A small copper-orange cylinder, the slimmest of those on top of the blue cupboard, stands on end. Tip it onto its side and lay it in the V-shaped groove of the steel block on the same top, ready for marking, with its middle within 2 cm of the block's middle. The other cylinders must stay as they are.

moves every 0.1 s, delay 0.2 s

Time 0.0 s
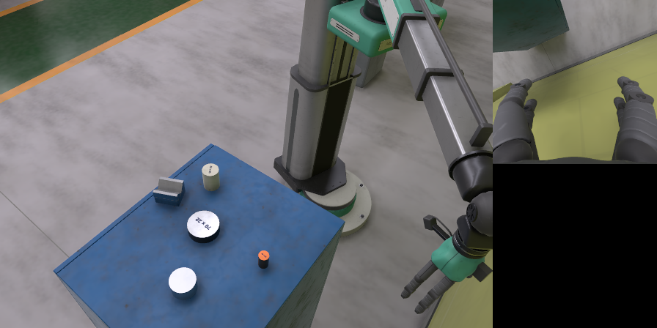C547 R598692342500600500586500551126t518426647i518574647m482574647r482426647e600630367

hold
R500503500
R500510500e500510500
R500518500e500517500
R500524500e500521500
R500525500e500522500
R500523500e500522500
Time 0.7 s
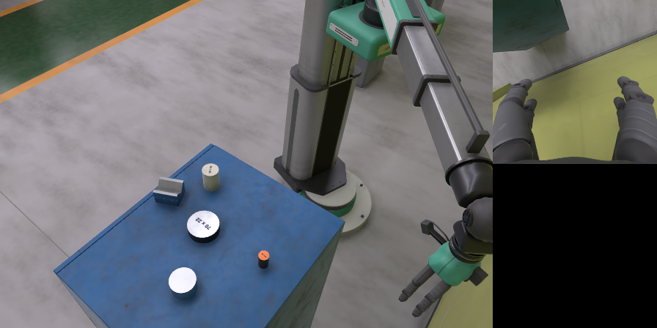C547 R598697342500600500586500551126t518426647i518574647m482574647r482426647e600634367

R500517500e500517500
hold
hold
Rt500501500i500499500m500499500r500501500
R499500500499502501500t500509500i500491500m500491500r500509500
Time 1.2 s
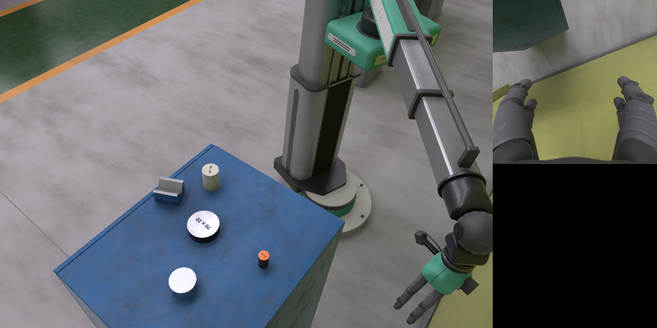C547 R598705342500600500586500551126t518426647i518574647m482574647r482426647e600644367

R497500501498504502500t500512500i500488500m500488500r500512500
R494500502497508503500t500511500i500489500m500489500r500511500
R492499502495512505500t500508499i500490499m500490499r500510499
R491499502493514506500t500506500i500489500m500489500r500511500
R490498503493515505500t500505500i500489500m500489500r500511500
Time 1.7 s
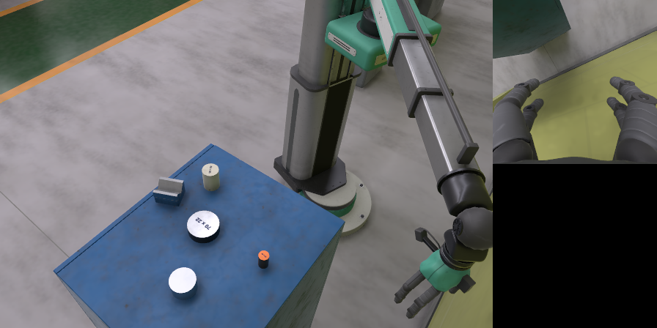C547 R596705342495600495591507540103t518440647i518559647m482559647r482441647e601644370

R489498503492516505500t500506500i500488500m500488500r500512500
R489497503492516505500t500507500i500489500m500489500r500511500
R490496503491516505500t500508500i500489500m500489500r500511500
R489495503491516504500t500508500i500489500m500489500r500511500
R490495503491516503500t500509500i500495500m500495500r500505500
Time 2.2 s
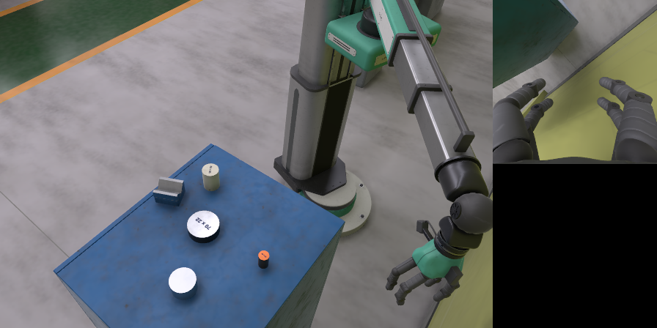C547 R589704344482597484598520509076t518450647i518542647m482542647r482458647e602644379

R489494503491516503500t500509500i500495500m500495500r500505500
R489493503490515503500t500510500
R489493503490515502500t500503500i500492499m500492499r500508499
R489494503489515501500t500511498i500480496m500480496r500520496
R489493502489515501500t500503499i500497499m500497499r500503499
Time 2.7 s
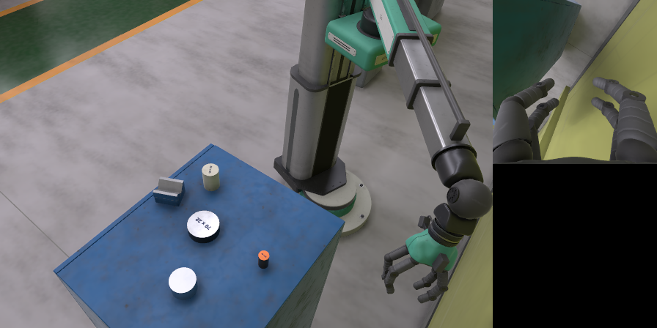C547 R583700345471592473594523476054t518463647i518534647m482534647r482466647e603644386

R489493503489515501500t500501500i500506501m500506501r500494501
R489493503489515500500
R488492503489515500500
R488492502488515500500
R489492503488514499500
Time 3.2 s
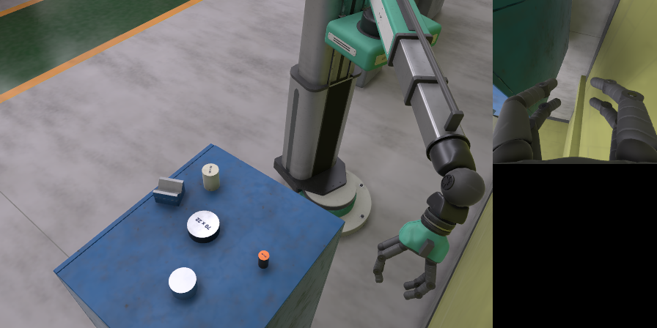C547 R577697346462586465584516449050t518466646i518533647m482533647r482467647e602644392

R489492503488514499500
R488491503488514498500
R488492503487513498500
R488491503487513498500
R489491502488513497500
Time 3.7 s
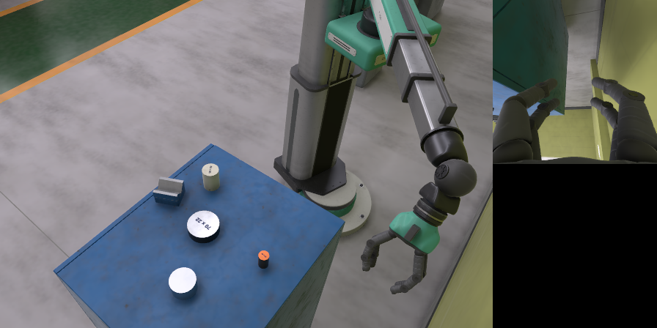C547 R570691347453577457565497424052t518466646i518534647m482534647r482466647e600644399

R489491502488513496500
R488491503487513496500
R488492503486513496500
R488492503487512496500
R488492503487512496500
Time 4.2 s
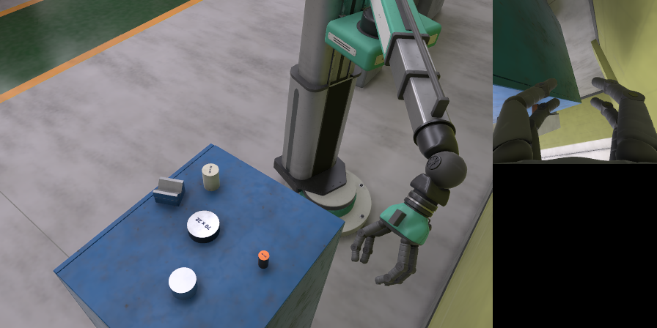C547 R563686349447569451543473414052t518466646i518534647m482534647r482466647e598644404

R487491503487512495500
R487492502486511494500
R488492502486511494500
R488492503487511494500
R488492503487511494500
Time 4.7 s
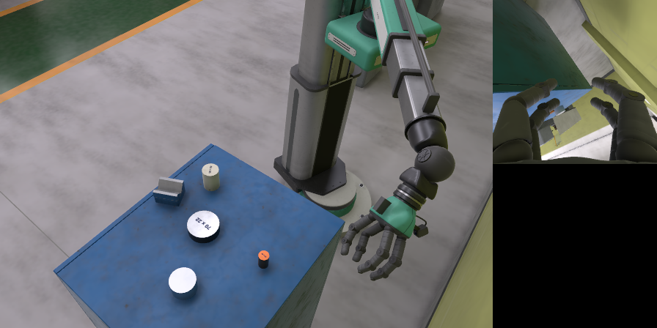C547 R556682350442562447520447417052t518466646i518534647m482534647r482466647e594644408

R488492503486511493500
R488493503486511493500
R487493502487510493500
R487494502487510493500
R488494503486510492500
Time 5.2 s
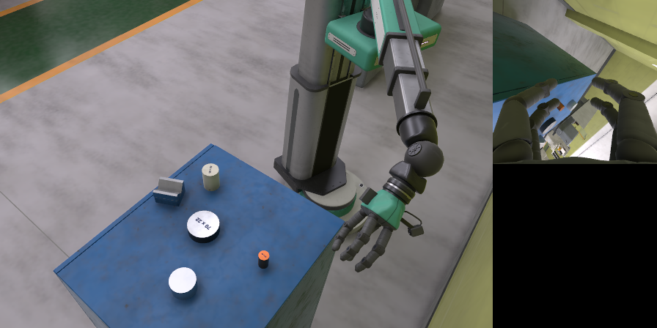C547 R549678351439555444496427432052t518466646i518534647m482534647r482466647e590644411

R488494503486510492500
R487494503487509492500
R487495502487509491500
R487495503486509491500
R487496503486509491500
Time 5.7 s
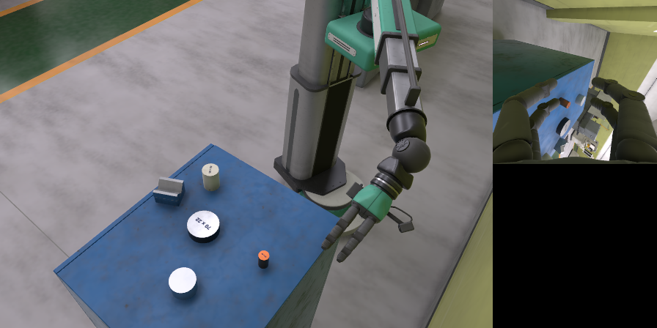C547 R542675352437551442472415456052t518466646i518534647m482534647r482466647e585644413

R487496503487509491500
R487496502487509491500
R488497502487509490500
R488497502487509490500
R487498503487509490500
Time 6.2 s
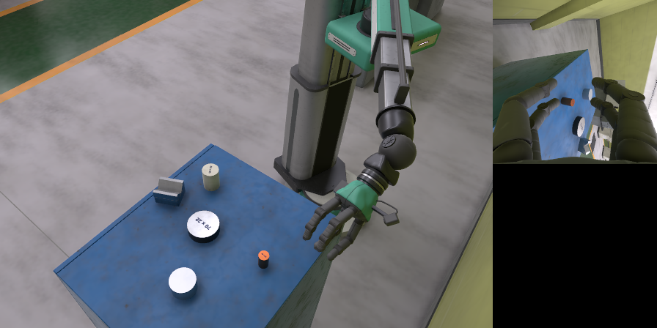C547 R534673354435547440451414485052t518466646i518534647m482534647r482466647e580644415

R487498503488508490500
R487499503488508489500
R487500502488509489500
R487500502488509489500
R487500503488508489500
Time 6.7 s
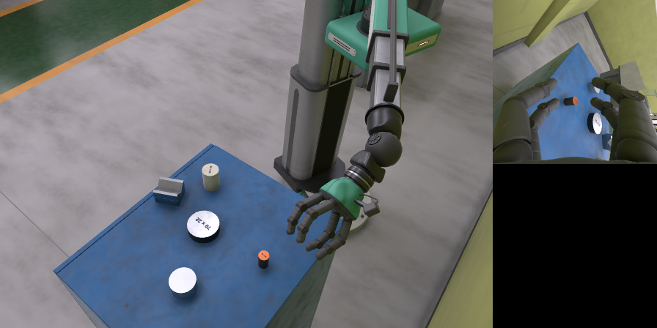C547 R527672355435546440435426515052t518466646i518534647m482534647r482466647e574644416

R487500503488508489500
R487501502488509488500
R487501502489509488500
R487501503489509489500
R487502503488509489500
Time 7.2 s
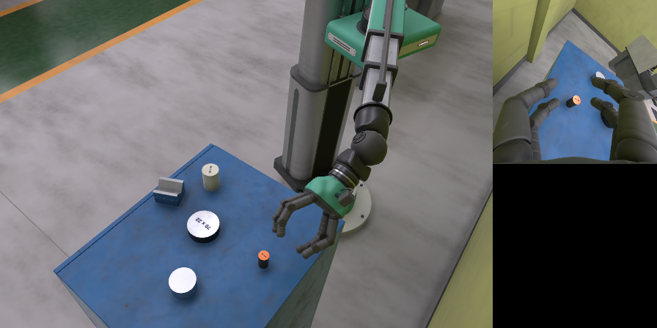C547 R520673356435547440425448541052t518466646i518534647m482534647r482466647e567644417

R487502502488509489500
R487502502489509488500
R487501503489508488500
R487502503489508488500
R488503502490509489500
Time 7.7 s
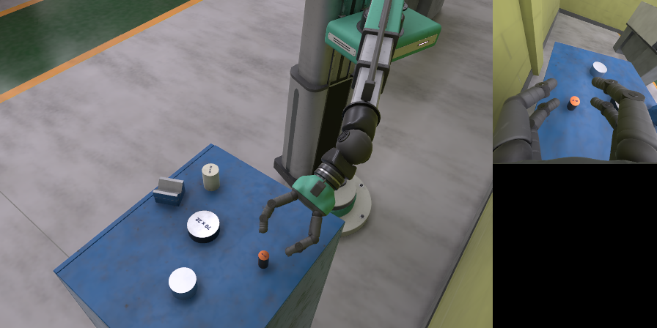C547 R513674358435549441425474561052t518466646i518534647m482534647r482466647e562644418

R490502501491508491500
R492501502493506493500
R494501502495504496500
R497501501497502498500
hold
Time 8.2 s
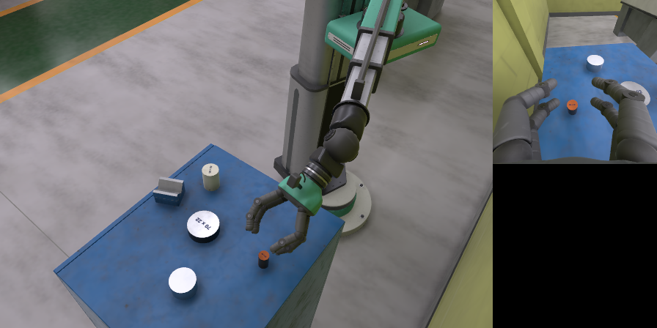C547 R508674359436550442432498573052t518466646i518534647m482534647r482466647e556644418

R500500500500500499500
hold
hold
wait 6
R499501499501500499500t500508500i500495500m500495500r500505500
R499504497502500498500t500510500
